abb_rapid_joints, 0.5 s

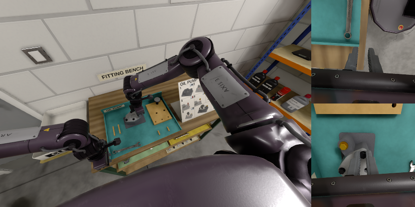R joints 100 3 -129 78 -53 17 -114, 511 -20 886, 0 0 -100, -98 -20 0, 11. L joints 97 49 -124 134 -65 -17 -95, 292 180 898, 0 0 -100, -100 -9 0, 20. Torso joints 786. Base. Camera 128 -20 1489, 58 -18 -79, -29 -96 0
T_ROB_R: MoveAbsJ [99.8,3.0,-129.3,78.2,-53.4,16.9,-114.0], vmax, fine, tool0;
T_ROB_R: g_MoveTo 11.5;
T_ROB_L: MoveAbsJ [96.8,48.8,-124.3,134.2,-65.1,-16.6,-94.6], vmax, fine, tool0;
T_ROB_L: g_MoveTo 19.9;
Set_torso [785.9];
Set_base [0.0,0.0,0.0];

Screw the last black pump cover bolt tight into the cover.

T_ROB_R: MoveAbsJ [95.1,5.8,-121.6,76.4,-60.7,11.9,-83.7], vmax, fine, tool0;
T_ROB_R: g_MoveTo 0.5;
T_ROB_L: MoveAbsJ [96.8,48.9,-124.3,134.2,-65.1,-16.7,-94.6], vmax, fine, tool0;
